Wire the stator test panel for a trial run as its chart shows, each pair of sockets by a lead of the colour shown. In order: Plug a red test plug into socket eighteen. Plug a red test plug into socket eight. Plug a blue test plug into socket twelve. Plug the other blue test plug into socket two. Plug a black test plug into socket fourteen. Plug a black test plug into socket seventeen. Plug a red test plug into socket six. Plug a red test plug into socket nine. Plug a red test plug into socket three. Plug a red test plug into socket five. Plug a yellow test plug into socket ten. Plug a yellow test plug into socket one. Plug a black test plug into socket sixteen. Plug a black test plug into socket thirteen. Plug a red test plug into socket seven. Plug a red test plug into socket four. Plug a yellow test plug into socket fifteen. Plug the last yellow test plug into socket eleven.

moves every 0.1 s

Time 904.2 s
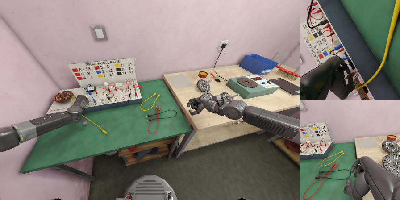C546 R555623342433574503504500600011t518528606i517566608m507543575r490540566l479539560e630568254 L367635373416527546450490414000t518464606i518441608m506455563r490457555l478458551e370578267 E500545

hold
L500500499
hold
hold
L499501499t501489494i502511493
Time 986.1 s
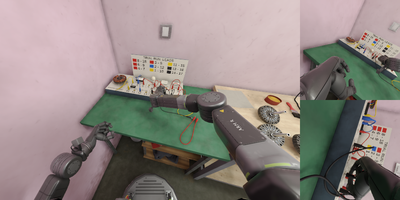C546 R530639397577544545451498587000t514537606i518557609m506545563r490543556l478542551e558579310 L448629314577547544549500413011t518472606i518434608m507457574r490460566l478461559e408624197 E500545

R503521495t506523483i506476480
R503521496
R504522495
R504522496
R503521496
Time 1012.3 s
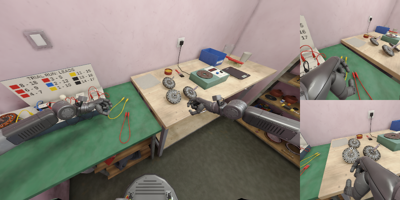C546 R555623342433574502503500600012t517528606i518566608m506543574r490540566l478539560e630571254 L439623342567574502502500400011t517472606i517434608m506457574r490460566l478461559e365580252 E500545

hold
L509504498499494502500t500505501i500495500
L516509497497487503500t499511501i499490499
L524514496496480505500t498513505i498485505e513532507
L526517498496476505500t497516511i498484513e522546511
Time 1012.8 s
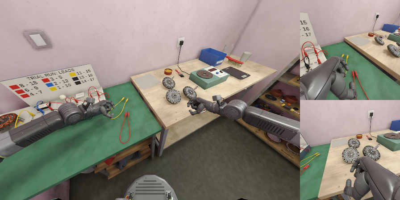C546 R555623342433574502503500600012t517528606i518566608m506543574r490540566l478539560e630571253 L444627342563577508516497401026t516481608i516424609m506457574r490460566l478461559e367585253 E500545

L526519498496472505500t499515515i499486516
L527520498495471505500t501512512
L527521498494471505500i500495504
L526523498494471504500
L525526497493471504500t501501501
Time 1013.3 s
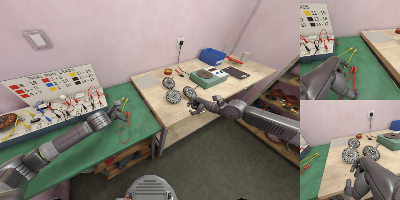C546 R555623342433574502503500600012t517528606i518566608m506543574r490540566l478539560e630571253 L457637341548583528560492421051t516498624i515408625m506457574r490460566l478461559e385610262 E500545

L524527497493472503500t500501500
L518522497493476502500t498501500e547525517
L512517498494481501500e536516512
L505511499496488501500t499500500e520508507
L501507499
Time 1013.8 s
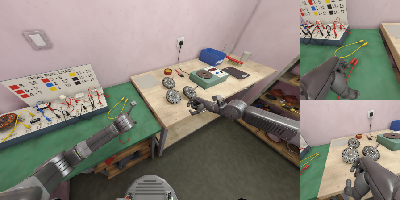C546 R554623342433574502503500600012t517528606i518566608m506543574r490540566l478539560e629571253 L464647341534588535585488449052t515499624i515407625m506457574r490460566l478461559e405622269 E500545

hold
hold
hold
hold
L498505501501500500500
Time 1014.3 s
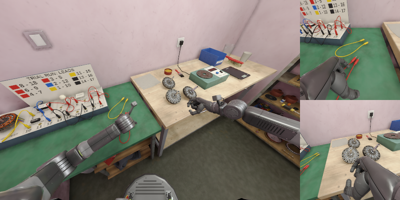C546 R555623342433574502503500600012t517528606i518566608m506543574r490540566l478539560e629571253 L464648341533588535586488450052t515499624i515407625m506457574r490460566l478461559e406622269 E500545

L496510501
L496511500
L497507499
L493504494
L486501488
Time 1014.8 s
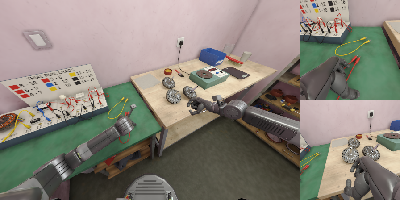C546 R555623342433574502503500600012t517528606i518566608m506543574r490540566l478539560e629571253 L461652340533588535586488450052t515499624i515407625m506457574r490460566l478461559e404623266 E500545

L479500481
L475500478
L475500477e472491479
L477500478
L482500483
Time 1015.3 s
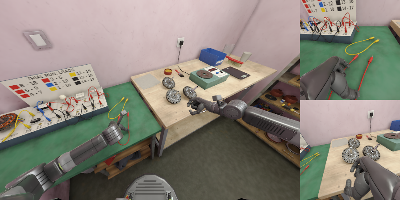C546 R555623342433574502503500600012t517528606i518566608m506543574r490540566l478539560e630571254 L451652330533588536586488450052t515499624i515407625m506457574r490460566l478461559e393620257 E500545

L487499489
L493495495
L497491499t500498500i500504499
R499499500 L500488500t500495497i500509490
L500489501t501491490i501513483
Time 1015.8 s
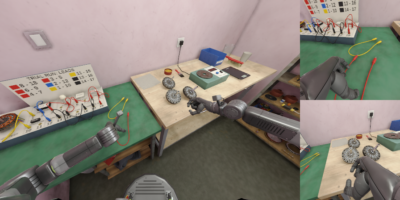C546 R555623342433574502503500600012t517528606i518566608m506543574r490540566l478539560e630571253 L448649327533588535586488450043t515495623i515416619m506457574r490460566l478461559e389618255 E500545

L499492503t501488483i501510485
L498495506t501491485i502510492
L497497509t500490491i501510498
L497498511t501490497
L496498513t501489499i500505500
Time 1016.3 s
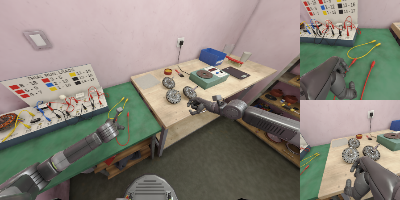C546 R554623342433574502503500600012t517528606i518566608m506543574r490540566l478539560e630571254 L448647331533588535586488450018t517477606i517431608m506457574r490460566l478461559e390617257 E500545

L495498514t500497500i500502499
L494498516t500495498i502509496m500500498r500500498l501500499e499495508
L494500517t500503500i500502500m499500500r500500499l501500500e499495508
L495501516t501498500m500500501
L495502515t500495499i500504500m500500499
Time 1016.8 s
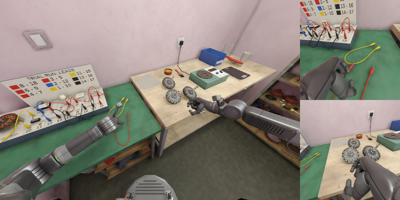C546 R554623342433574502503500600012t517528606i518566608m506543574r490540566l478539560e630571253 L445647339533588535586488450012t517473606i518435607m506457574r490460565l479461559e390616261 E500545

L496503514t501486495i502513494m500500497r500500497l500500498
L496502512t500500501i500499500m500500501r500500501l500500501
L497502510i499493502m500500502l500500501
L497502507
L498501504
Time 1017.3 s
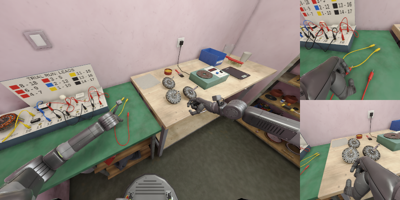C546 R554623342433574502503500600012t517528606i518566608m506543574r490540566l478539560e630571253 L444649345533588535586488450010t517471606i518435607m506457574r490460566l479461560e391616263 E500545

Lt500501500i500499501
hold
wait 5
L495499500501494500500
L492499501501487500500
L491500502502480499500
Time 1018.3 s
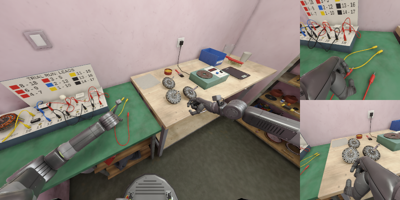C546 R555623342433574502503500600012t517528606i518566608m506543574r490540566l478539560e630571254 L442649345530587539589489457011t517472606i518434608m506457574r490460566l479461560e393617263 E500545

L491502502502476499500e520511509
L492504502502474500500e523511510
L493505502502474501500e526511511
L495506502502477501500e525510508
L496508501502481501500e521509507
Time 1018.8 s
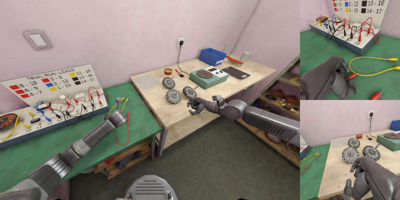C546 R554623342433574502503500600012t517528606i518566608m506543574r490540566l478539560e630571253 L438651347511586550599489496011t517472606i518434608m506457574r490460566l479461560e404622267 E500545

L497506500501488500500
L498504499
hold
hold
L499500500
hold
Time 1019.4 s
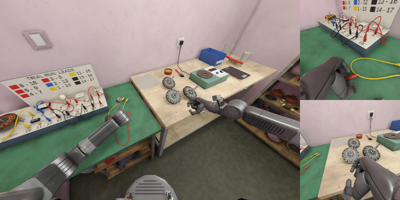C546 R554623342433574502503500600012t517528606i518566608m506543574r490540566l478539560e630571253 L437653347506585552599489506011t517472606i518434608m506457574r490460566l479461560e407624268 E500545

hold
L499505501
L499511502
L499513501500500501500
L499510500t500497500i500503500
